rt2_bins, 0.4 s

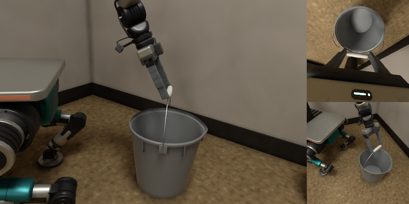R 619 16 394, 44 -16 -88, 34 94 0, 90. Camera 408 -691 653, 21 90 -38, 98 -21 6

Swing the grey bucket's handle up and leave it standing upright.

0 126 129 128 128 128 128 89
